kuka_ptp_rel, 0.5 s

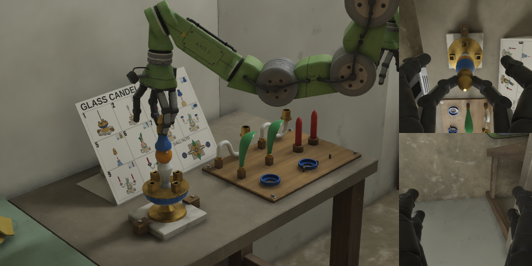R joints 36 -15 57 76 74 -164 -49, 389 -424 975, 0 0 -100, 6 100 0, 126, tips 18 -74 147, 18 74 147, -18 74 147, -18 -74 147. L joints 34 10 55 58 68 -165 -145, 476 494 1064, 1 14 -99, 100 -5 0, 98, tips 18 57 147, 18 -57 147, -18 -15 148, -18 14 148. Torso joints 793. Base. Camera -709 1431 1692, 68 -62 -40, -68 -73 -3

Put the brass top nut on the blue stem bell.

L: PTP_REL {A1 0.03, A2 -0.12, A3 -0.22, A4 0.56, A5 0.15, A6 0.20, A7 -3.03}
L: GRIP(86.0)
L: SET_thumb({thumb_x 0.0, thumb_y -11.9, thumb_z 0.0})
L: SET_index({index_x 0.0, index_y 5.3, index_z 0.0})
L: SET_middle({middle_x 0.0, middle_y -13.5, middle_z 5.6})
L: SET_ring({ring_x 0.0, ring_y 12.4, ring_z 5.6})
